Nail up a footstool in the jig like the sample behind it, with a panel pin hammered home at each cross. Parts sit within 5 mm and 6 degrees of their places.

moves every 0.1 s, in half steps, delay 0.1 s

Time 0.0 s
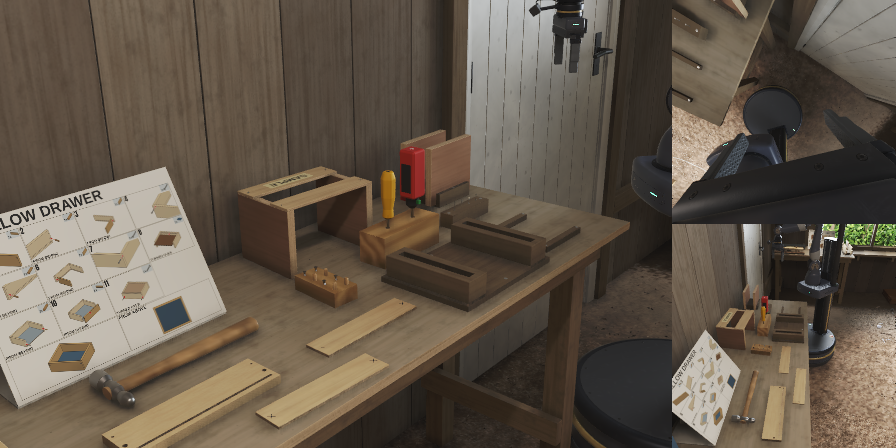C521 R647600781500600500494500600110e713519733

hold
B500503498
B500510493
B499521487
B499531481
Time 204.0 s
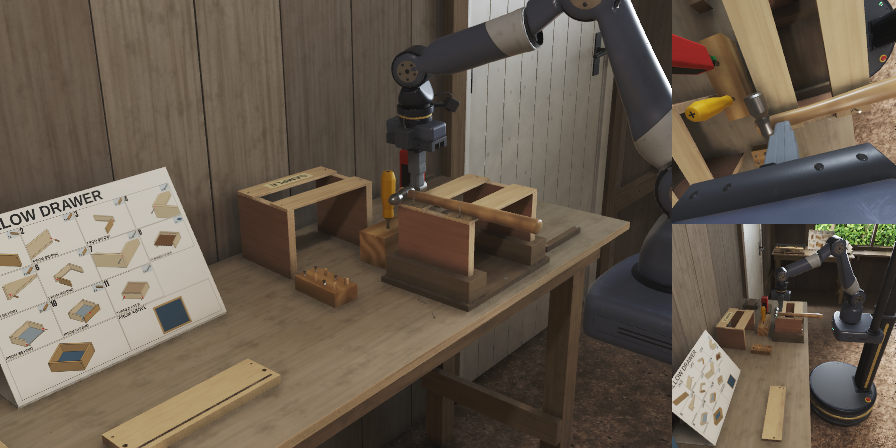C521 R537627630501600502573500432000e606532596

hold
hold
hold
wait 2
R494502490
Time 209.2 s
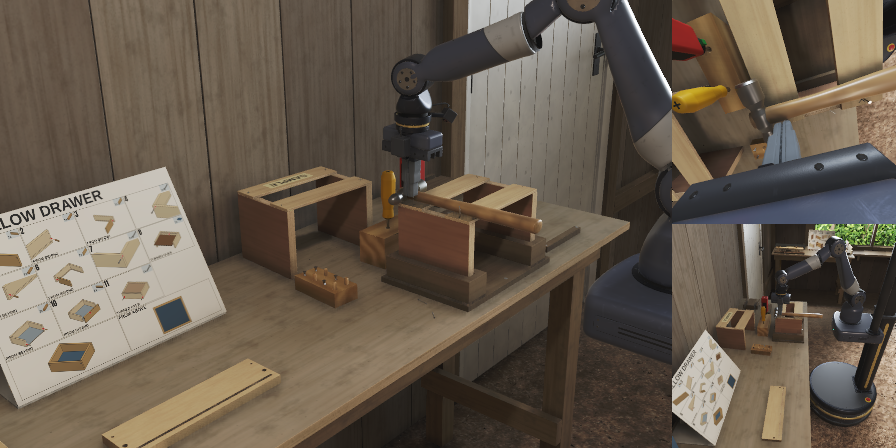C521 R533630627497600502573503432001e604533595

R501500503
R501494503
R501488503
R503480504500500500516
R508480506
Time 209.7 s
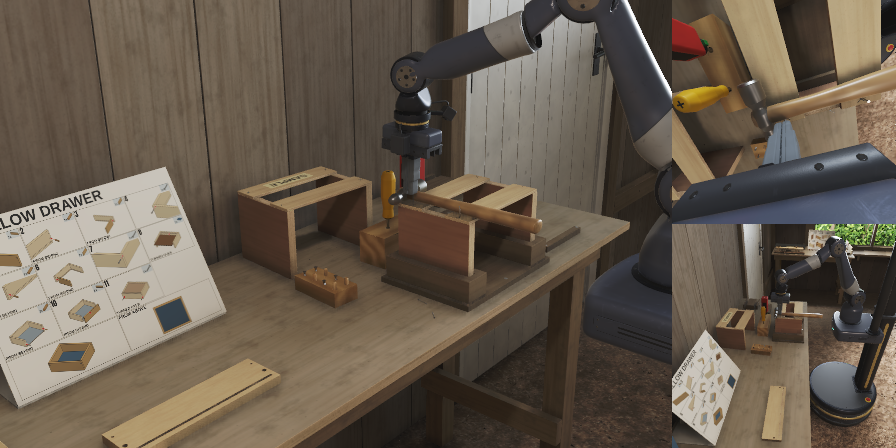C521 R533628628498600501573503432003e604532595

R513482510
hold
R505496503
hold
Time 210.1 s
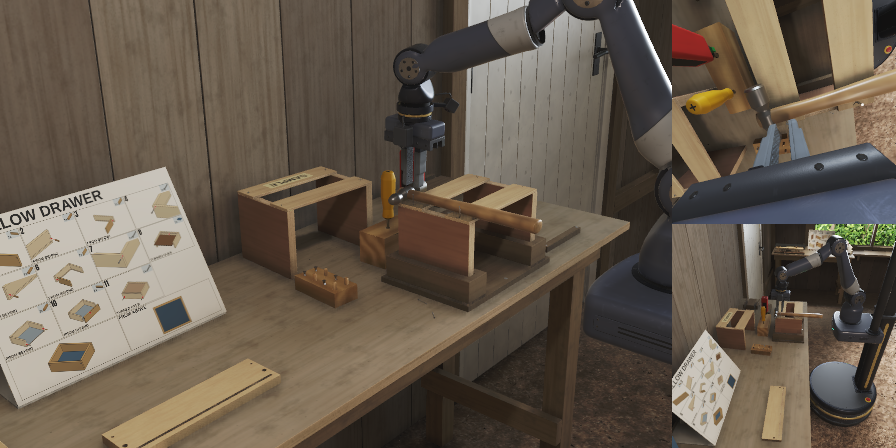C521 R535626629498600501573503432016e606532595

hold
hold
R503486499500492500500
R504476500498482499504
R505476498499474497500
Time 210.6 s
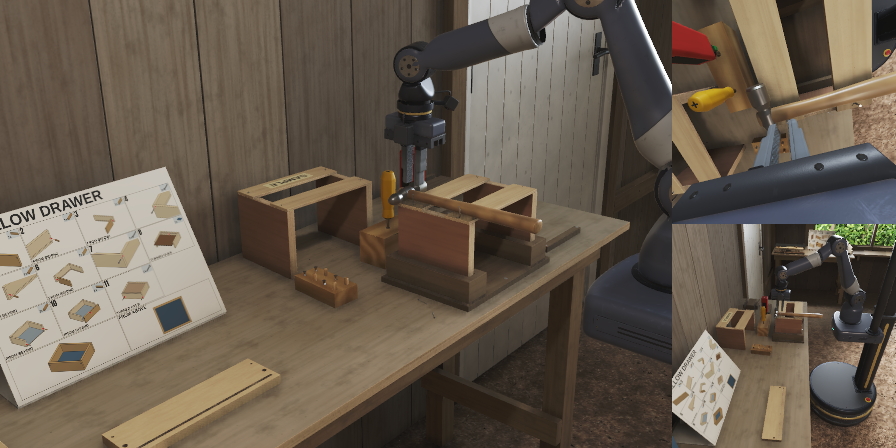C521 R535623629498600501577502437018e607531595

R508484497499468497505
R508488497499464497500
R508490497499462497503
R506490496497462496500
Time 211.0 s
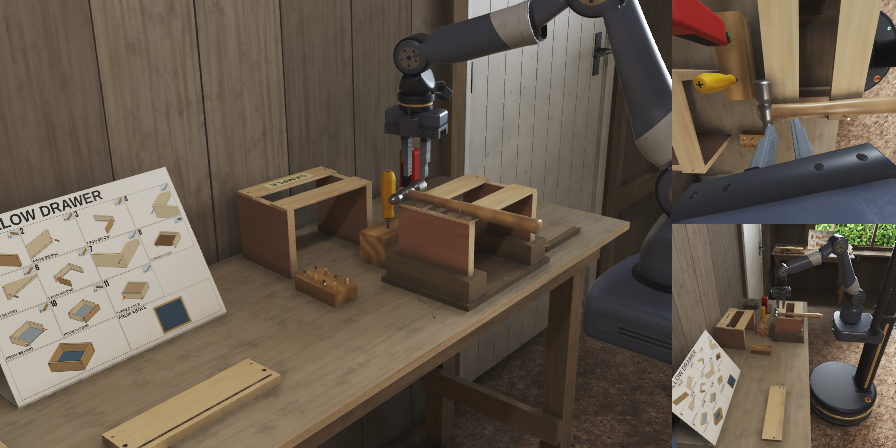C521 R536621629500600500590500455026e607531595

R508492497497464496500
R509494500499464497500
R510494498499464497505
R511496496499464497500
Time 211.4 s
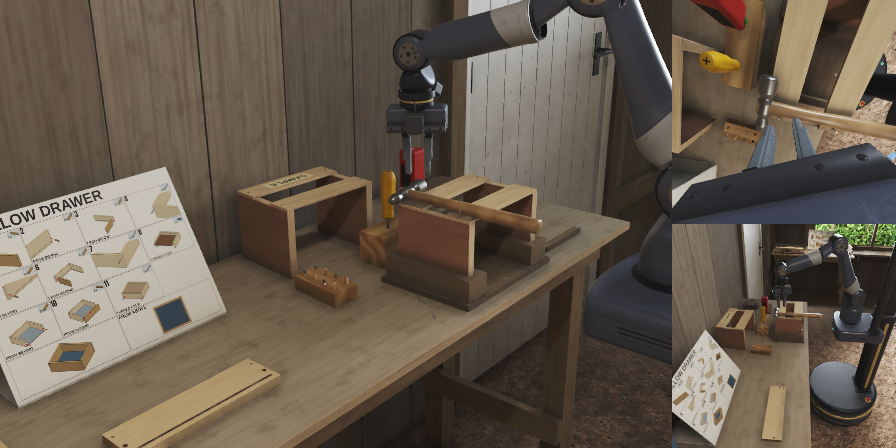C521 R537619628502600499598498483030e608530594

R511498496500464496503
R511500496500464496500
R508502497502464496500
R508504497502464496500
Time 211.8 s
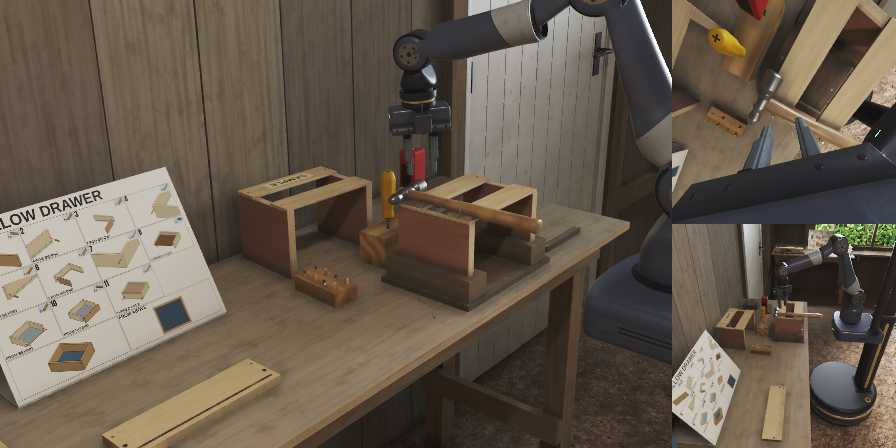C521 R539619627505600500599495510034e608530594

R508506497502464496505
R509508500501464498500
R506508501501464498503
R506508501502464496500
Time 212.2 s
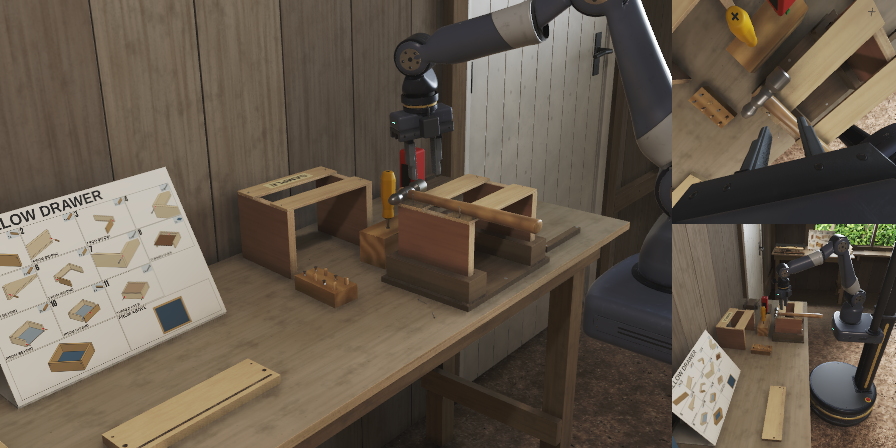C521 R540621627507600503593492537042e608530593

R507508499502464496500
R507508499502464496500
R504506500502466496504
R504506500501468498500
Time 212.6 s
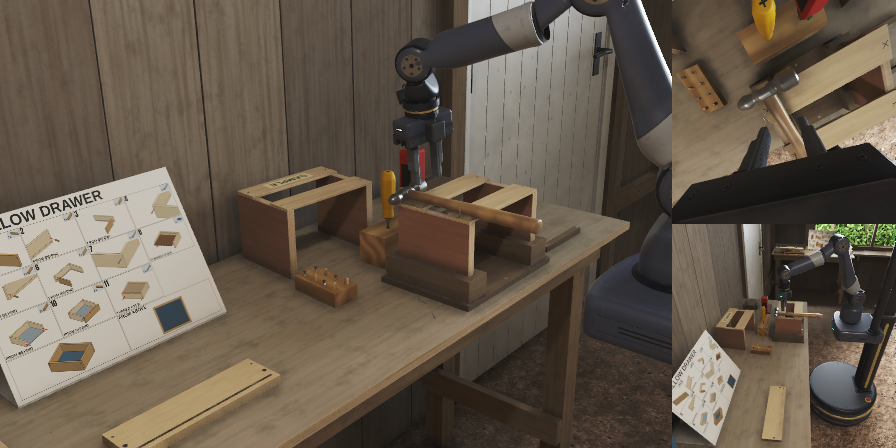C521 R541623627509599507579489561045e608530593

R504506500501472498500
R504502500501484498500
R503500499500494500500
hold
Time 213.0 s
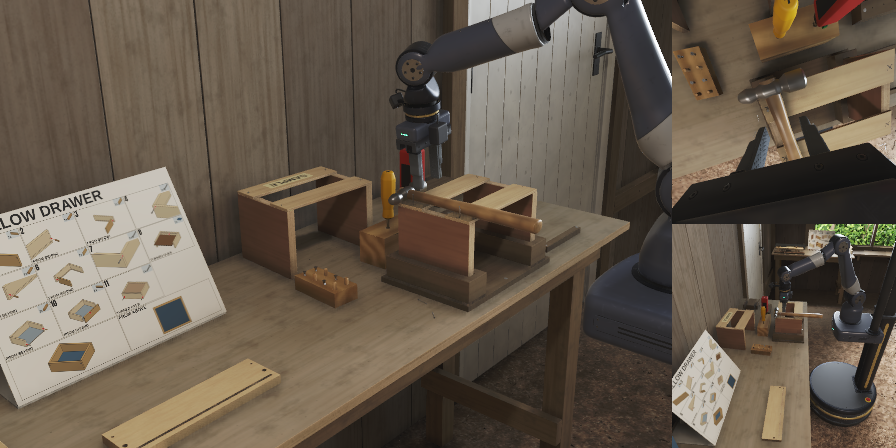C521 R541624627509599509567488573046e608530592

hold
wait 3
R504512502502500501496
R504526502502498501493
R502530501
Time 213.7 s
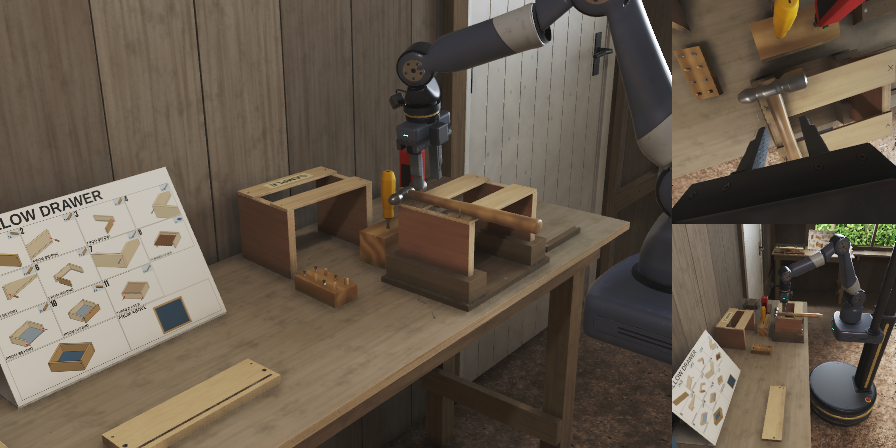C521 R542625627508599509567488573042e608530592

R502528501
R502526501
R502522501
R504512500
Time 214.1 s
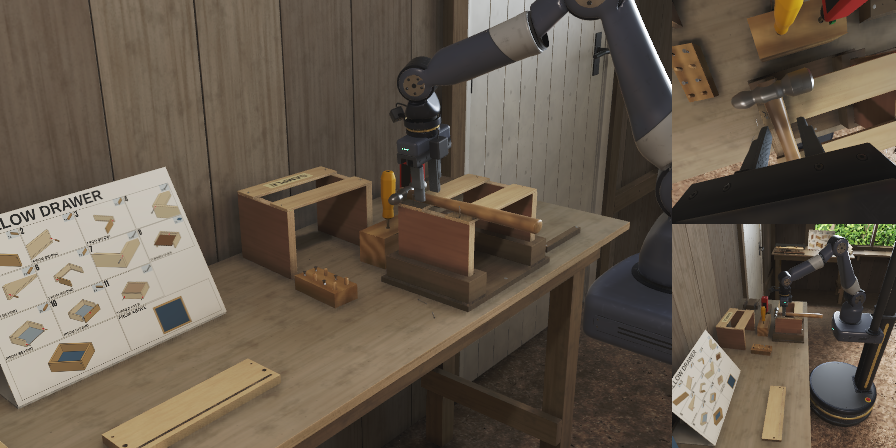C521 R541632627508599509567488574039e605532593

R503502499500500500497
R502498501
R502498501500500500462
hold
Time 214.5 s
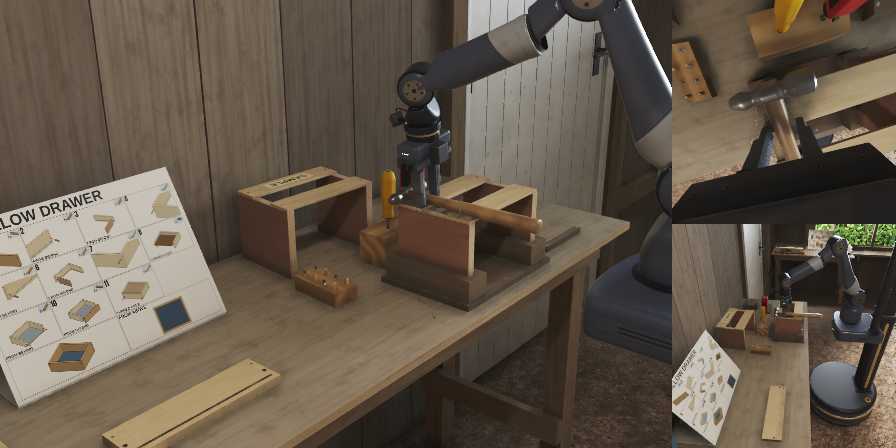C521 R542633627508599509567488574036e604532593

hold
hold
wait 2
R504484502
R506468505
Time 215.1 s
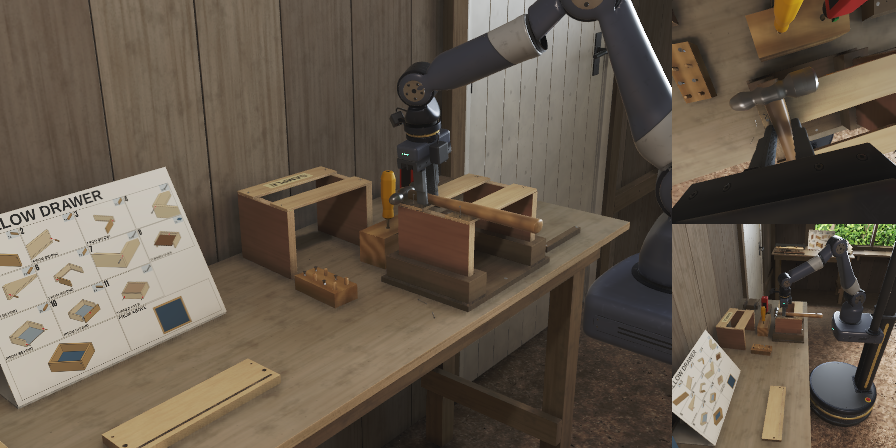C521 R542633627508599509567488574024e604532593

R514452513
R524448520
R541468539502502501500
R558494559
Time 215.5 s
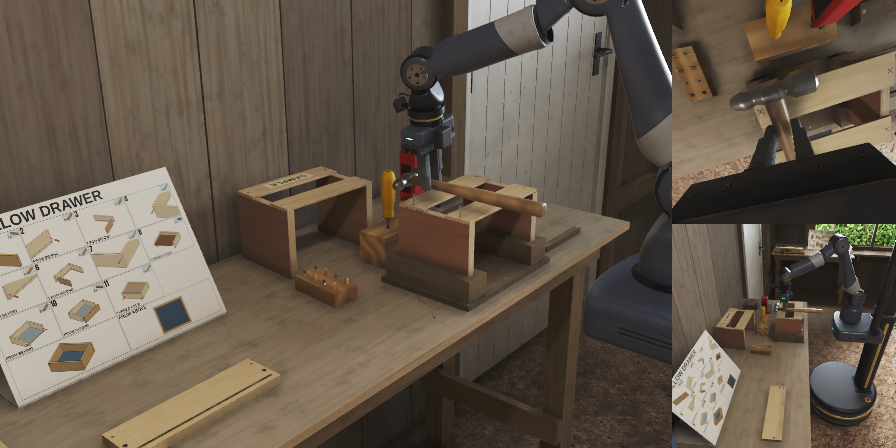C521 R544625630508599509567488574024e609529593

R568506568500504500500
R569506568
R567506565500504500500
R562508560
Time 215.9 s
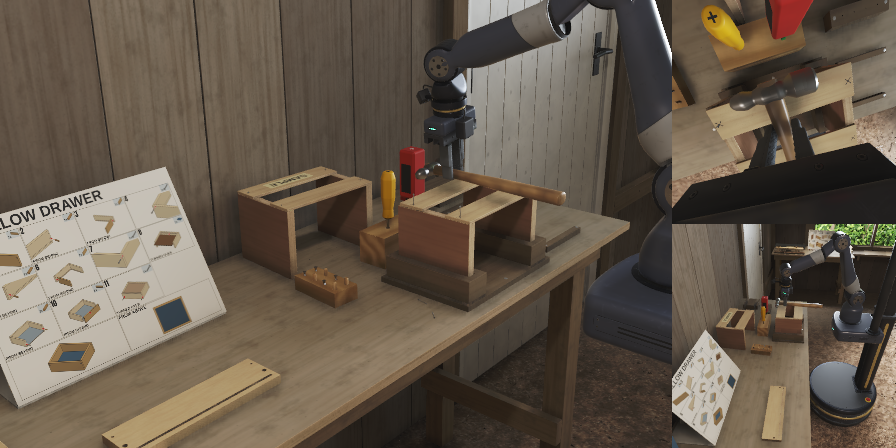C521 R558626644508599509568488572024e615528597

R550506548
R536502532500502500500
R519498516
hold
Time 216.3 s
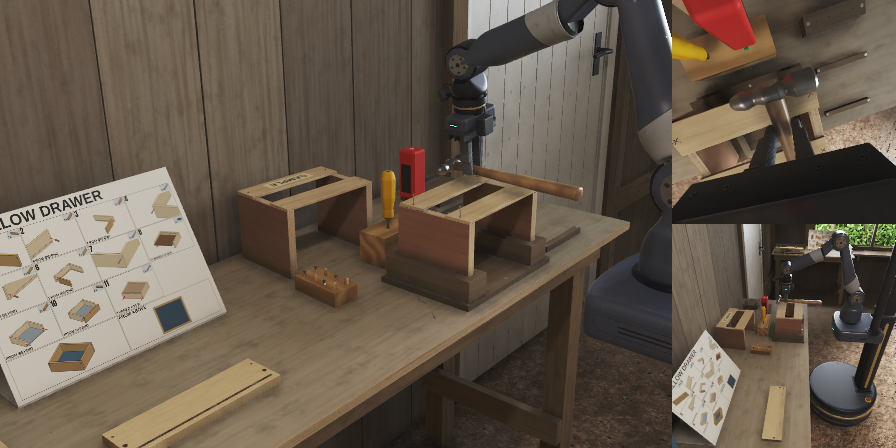C521 R569628655508599508570489571024e619528601

R502496501
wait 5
R501496498
hold
hold
hold
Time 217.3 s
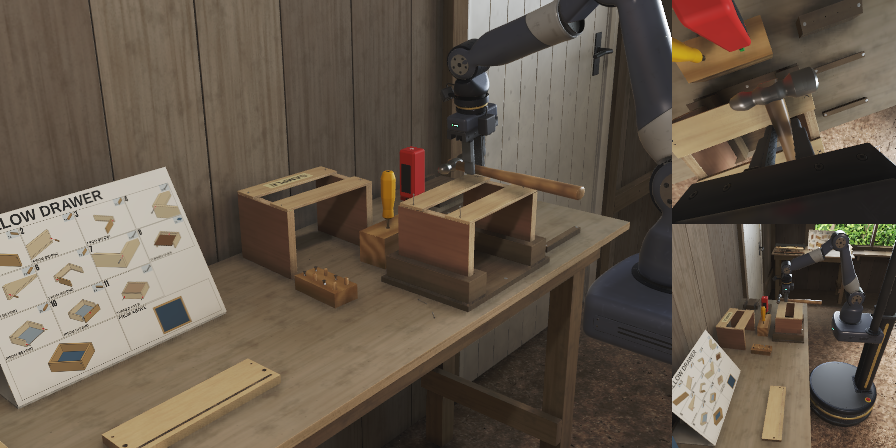C521 R569628655508599508570489571024e619528601

R511504510502500501500
R521512521
R526514525
R521512521503500499500
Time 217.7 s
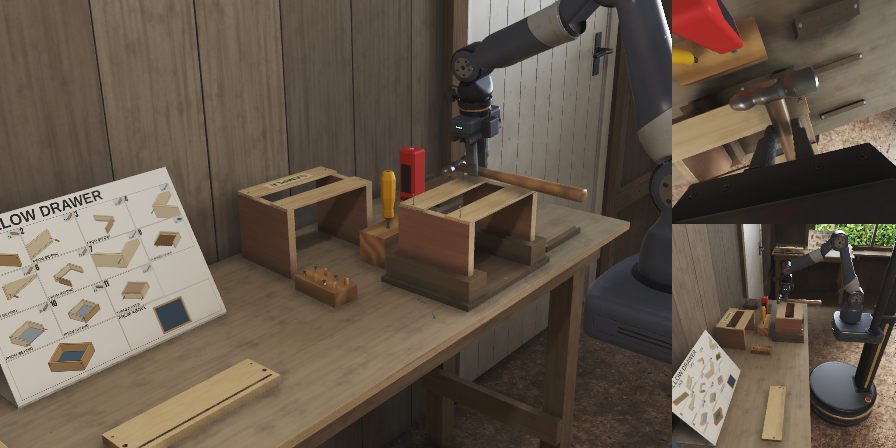C521 R571630658508599508570489571024e619528602

R512512512
R505510504
hold
R503498499
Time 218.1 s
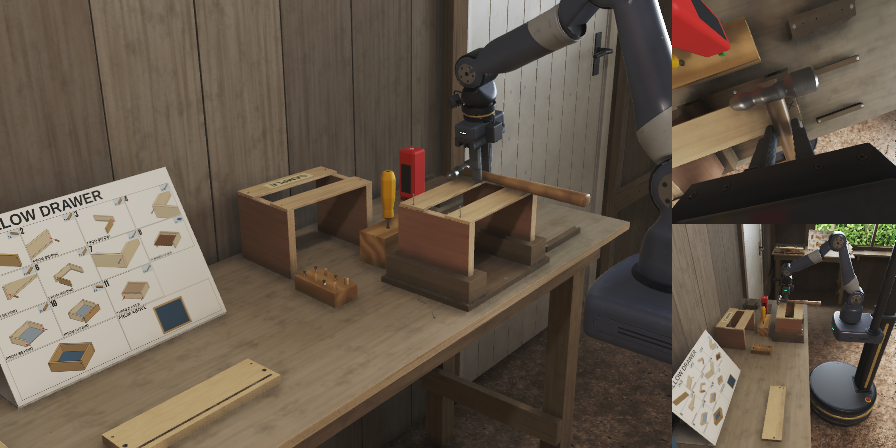C521 R573633661508599509570488571024e619529605

hold
hold
hold
R503500499
R503502499
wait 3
R503504499500500500515
hold
hold
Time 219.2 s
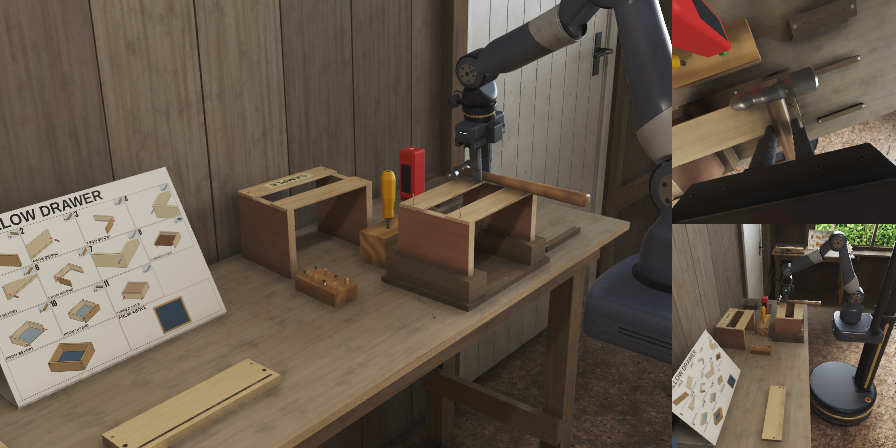C521 R573633661507599509570488571026e619529605

hold
hold
hold
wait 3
R502500501500500500462
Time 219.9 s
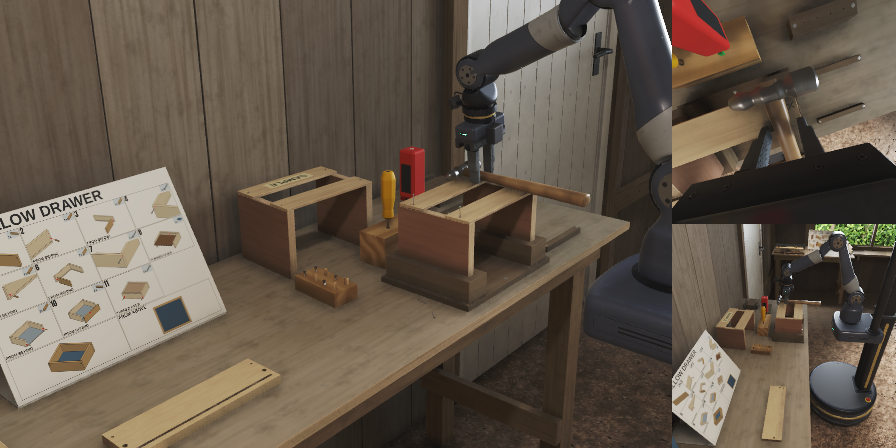C521 R574634661508599509570488571039e619529605

hold
hold
hold
hold
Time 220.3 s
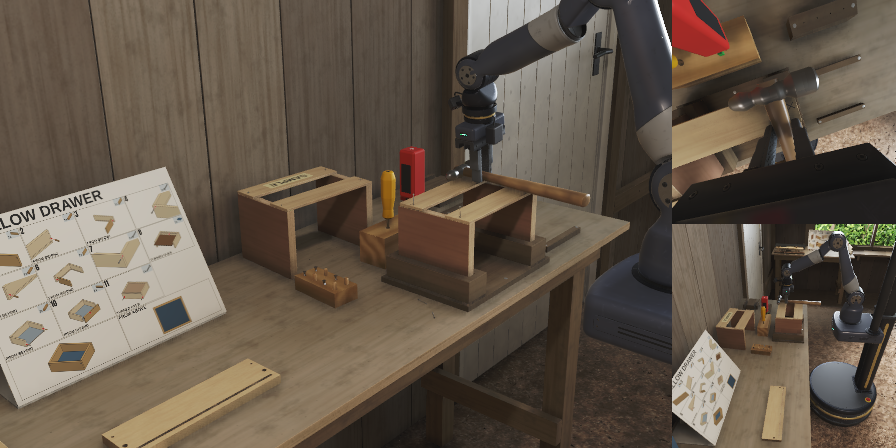C521 R574634661508599509570488571024e619529605

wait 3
R501494498
R503490499
R504490502
R505494504500498500500
R504498502
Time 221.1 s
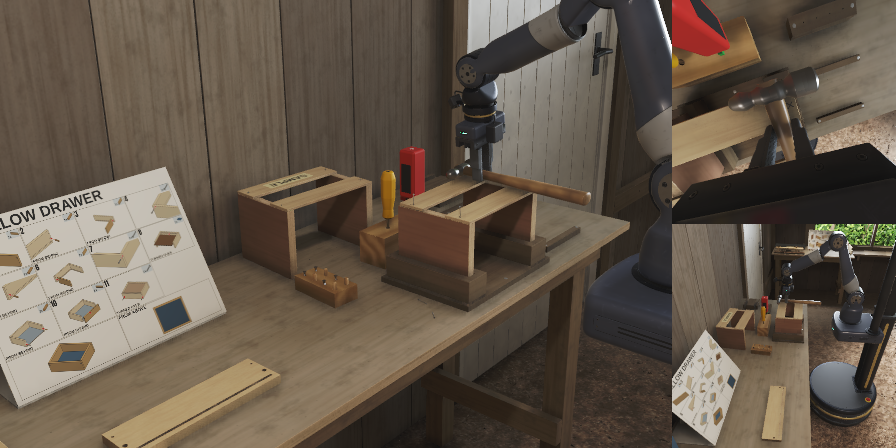C521 R574633661508599509570488571024e619529605

R502500501
R503500499
R503500499
hold
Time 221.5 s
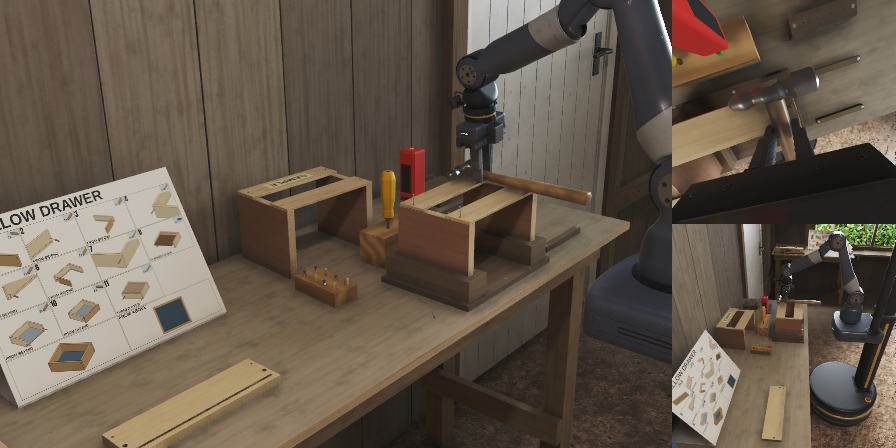C521 R574634661508599509569488571024e619529605

hold
hold
R502498501502500501514
hold
R503498499
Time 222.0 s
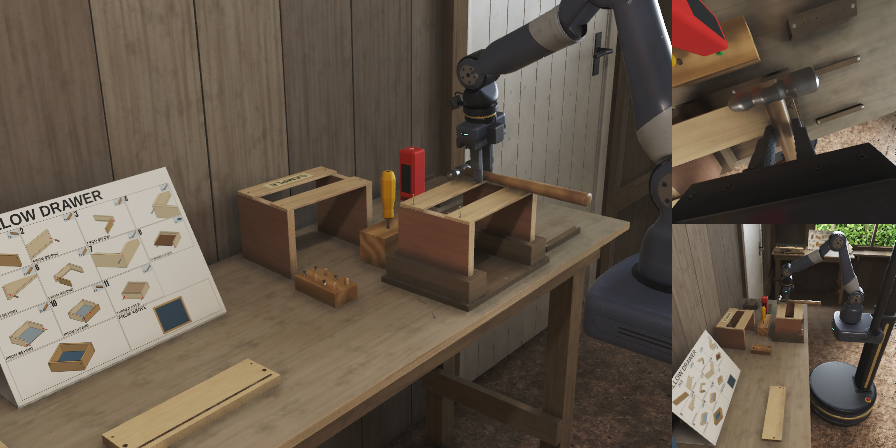C521 R574634661508599509569488571030e619529605

hold
hold
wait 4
R501474498
R500448496499498497500
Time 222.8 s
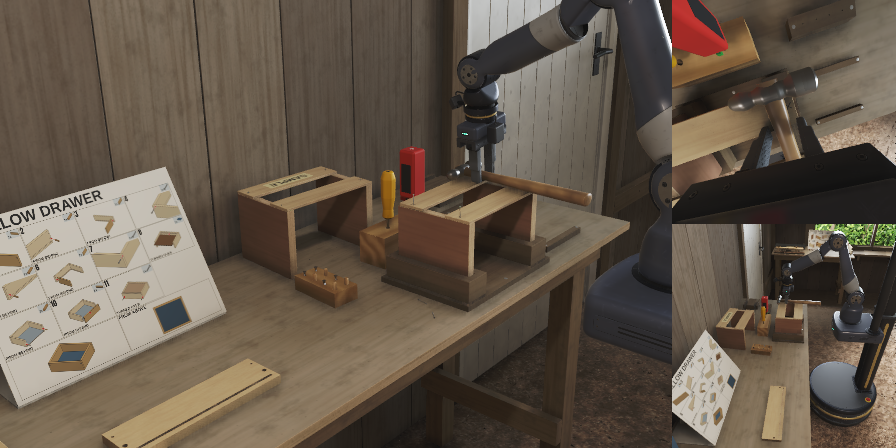C521 R574634661508599509569488571038e619529605

R494436480496488494500
R488436465494476493500
R484440455494470490500
R486446451493468488500
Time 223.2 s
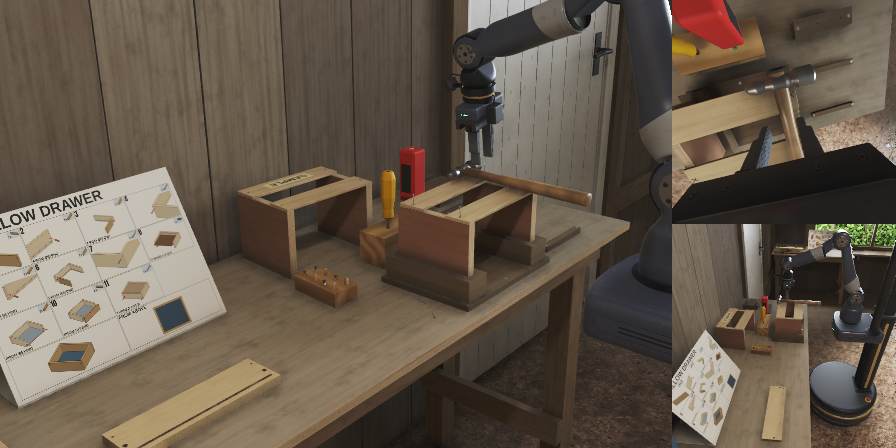C521 R573621657510599508562487578038e622526600

R484448450491466487500
R483450452491466487497
R481450451491466487500
R482452449492466489500
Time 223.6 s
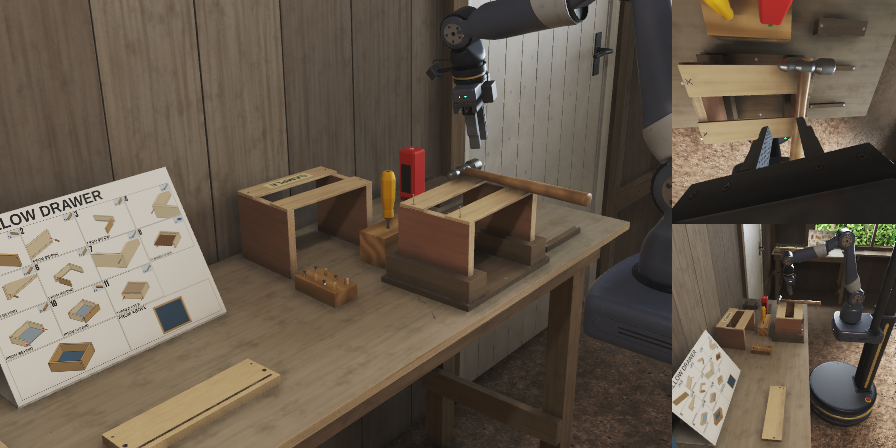C521 R569610646518598506539487591036e622525594

R483458448493466488500
R483464448493466486500
R479476446495466487500
R477486441495466487500
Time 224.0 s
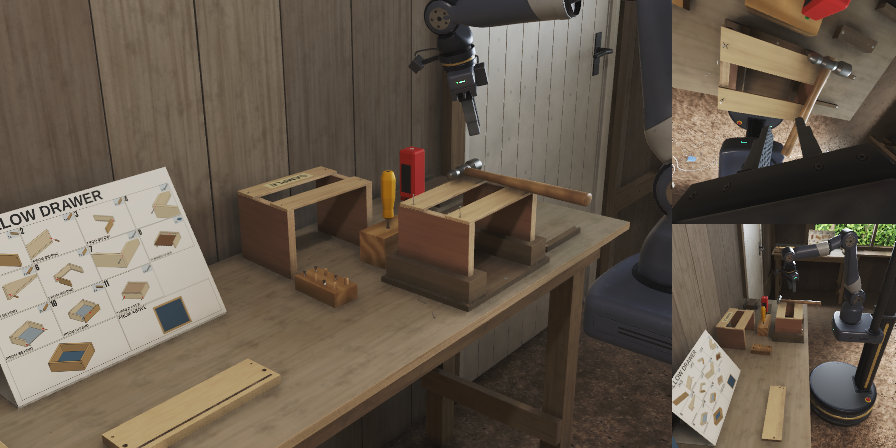C521 R565600635526596507512490599035e621524590

R476492438497468488497
R476496438498468486500
R478500439501466485500
R479506441502466486500
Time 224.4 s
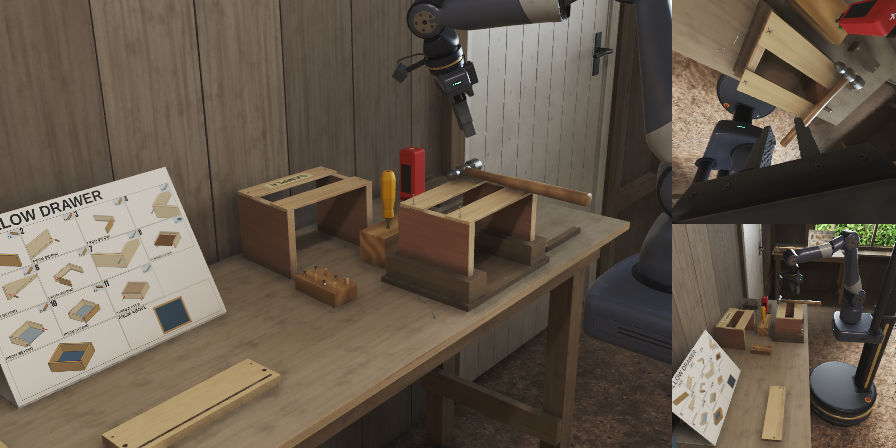C521 R559598620535593514482492598032e616525585

R480518449503466488500
R483534461506466487500
R487546472508466488500
R489554477510466489497
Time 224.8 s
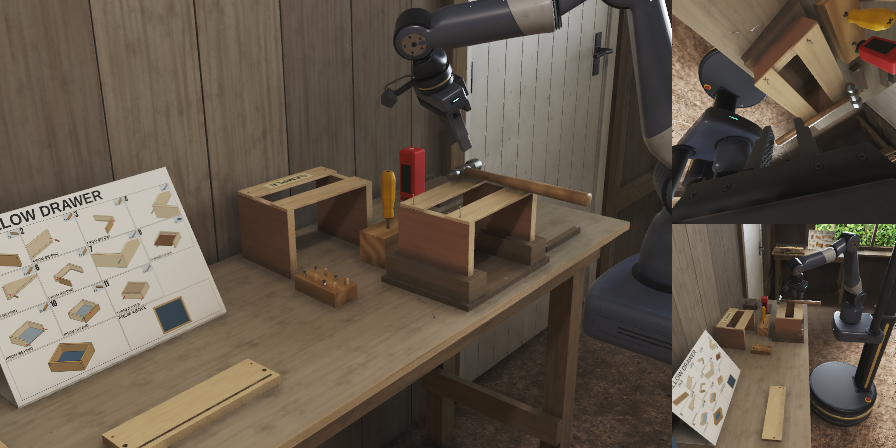C521 R555603610538589526460491591032e612526581

R490560480509468491500
R490564480511468492500
R491564482511466490500
R489564481511466490500
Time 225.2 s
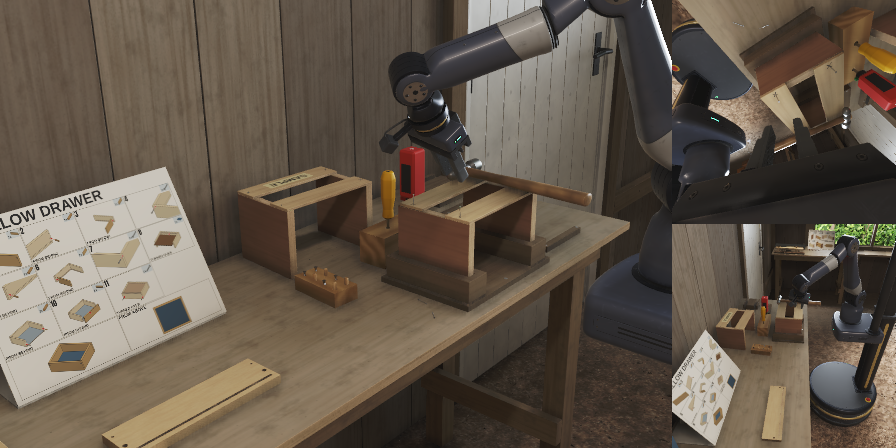C521 R552616605537583542437489577029e606529577

R489564481511466492500
R489564481511466492500
R489564481511466490500
R487564481511466490497
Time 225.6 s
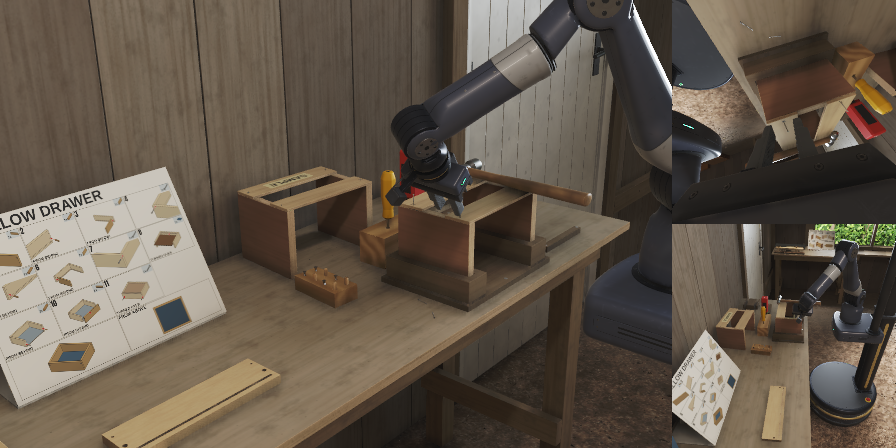C521 R549630601530576558419488557029e598533572

R488564479511466492500
R488564479511466492500
R487564481511466490500
R485564480511468490500
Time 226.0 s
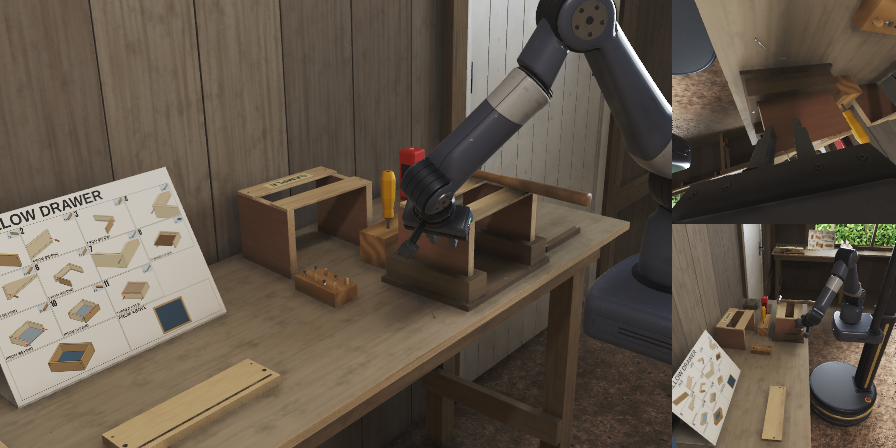C521 R546645596519568571406491533026e590540565

R486564478511468492500
R486564478511466492500
R489562481509470491500
R490562484508476493500
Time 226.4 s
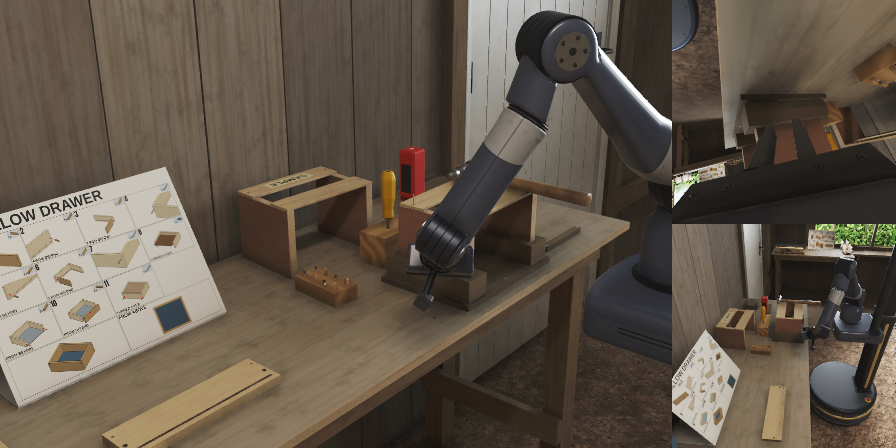C521 R543659591504561579400497508026e581550557

R494552490504486497500
R499540497
R502522501500498500500
hold
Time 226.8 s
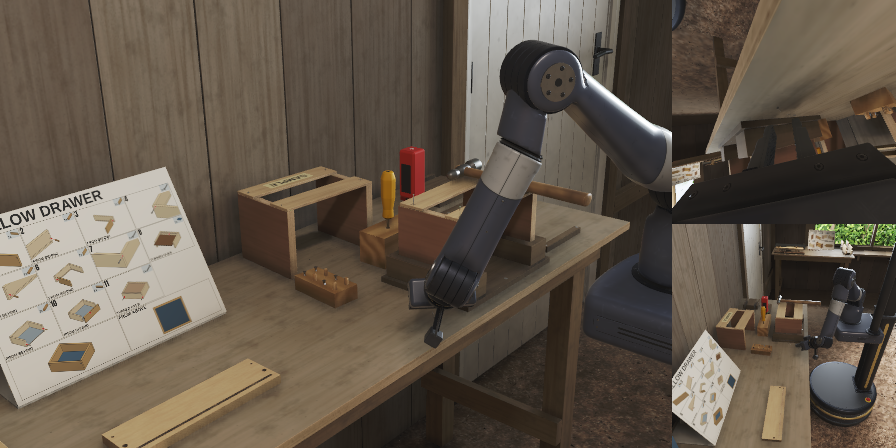C521 R541671589497558582400500497026e575559552

R502498501
hold
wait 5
R501498503
hold
